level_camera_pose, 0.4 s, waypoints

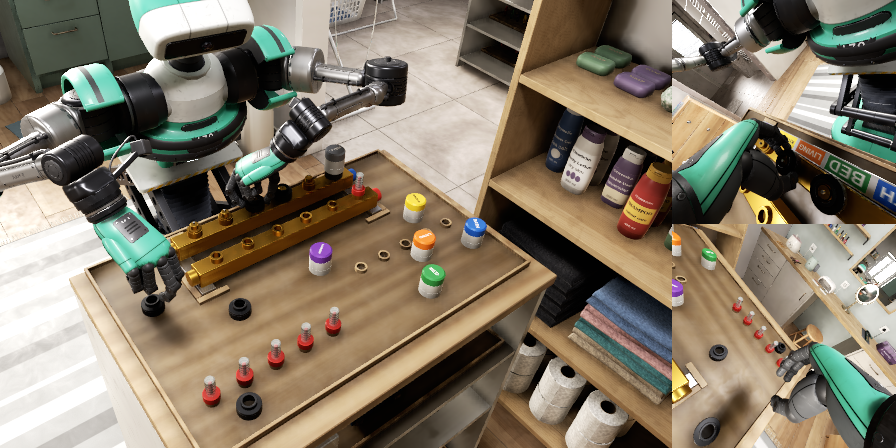R -233 685 620, 0 100 0, 84 0 -54, 28, tips 15 25 124, 24 68 125, 6 68 126, -10 40 66, -21 39 59. L -116 764 934, 0 100 0, 100 0 10, 32, tips 16 -24 124, 24 -70 125, 7 -72 125, -10 -42 56, -22 -42 51. Base. Camera 1707, 4 66 75, 100 -6 0
R442671405500600500584500446028t500500500i500500500m500500500r500500500l500500500 L471691484500600500600500510032t500500500i500500500m500500500r500500500l500500500 B500500500

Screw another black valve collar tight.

R442671405500600499585500447028i500499500 L471691483500600499570500429018t500486496i499509498m499507498l501501500
